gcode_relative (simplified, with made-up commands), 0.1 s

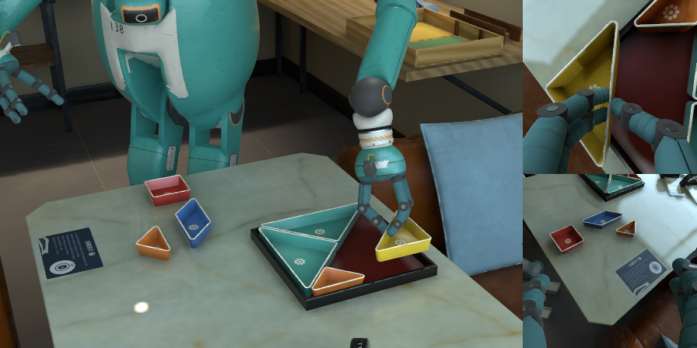R 438 -52 939, 0 73 -68, 97 16 17, 126, tips 0 -75 146, 12 74 147, -12 74 147. L 382 652 774, 27 26 -93, 3 -97 -26, 0, tips 0 8 144, 12 -6 146, -12 -6 145. Base. Camera 1499 909 1441, -82 -37 -44, -40 92 -3

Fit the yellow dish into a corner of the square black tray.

T2 G91 G1 X0.1 Y0.0 Z-2.1 A0.2 B-0.3 C0.2 S0.4
